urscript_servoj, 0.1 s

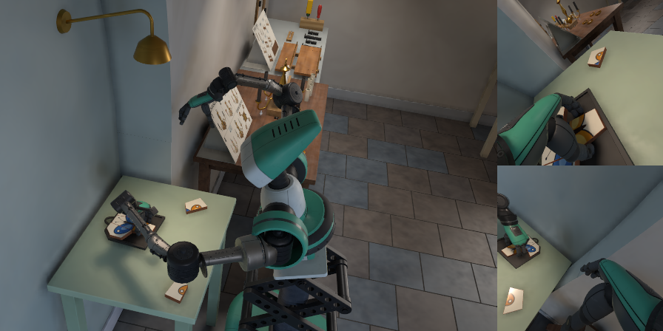R joints 22 120 40 114 115 -83 41, 434 -258 331, -1 0 -100, 100 0 -1, 96, tips 15 -12 123, 21 106 124, 4 106 125, -13 107 122, -28 104 102. L joints 104 28 -87 75 118 -70 -57, 577 16 26, -1 1 -100, 16 99 1, 60, tips 15 -9 124, 23 -84 126, 6 -84 125, -10 -41 64, -22 -40 58. Torso joints 125. Base. Camera 186 1294 1294, 2 -81 -59, -99 -9 10
servoj([0.3786, 2.0920, 0.6902, 1.9939, 2.0000, -1.4549, 0.7082]) # right
rq_move(0) # right
set_thumb([0.015, -0.012, 0.123]) # right
set_index([0.021, 0.106, 0.124]) # right
set_middle([0.004, 0.106, 0.125]) # right
set_ring([-0.013, 0.107, 0.122]) # right
set_little([-0.028, 0.104, 0.102]) # right
servoj([1.8229, 0.4941, -1.5181, 1.3097, 2.0607, -1.2274, -1.0019]) # left
rq_move(94) # left
set_thumb([0.015, -0.009, 0.124]) # left
set_index([0.023, -0.084, 0.126]) # left
set_middle([0.006, -0.084, 0.125]) # left
set_ring([-0.010, -0.041, 0.064]) # left
set_little([-0.022, -0.040, 0.058]) # left
set_torso([0.125])
set_base([0.000, 0.000, 0.0000])

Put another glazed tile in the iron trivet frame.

servoj([1.8247, 0.4937, -1.5170, 1.3090, 2.0613, -1.2294, -1.0009]) # left
rq_move(89) # left
set_thumb([0.015, -0.006, 0.124]) # left
set_index([0.023, -0.087, 0.126]) # left
set_middle([0.006, -0.087, 0.125]) # left
set_ring([-0.010, -0.041, 0.066]) # left
set_base([0.000, 0.000, 0.0002])
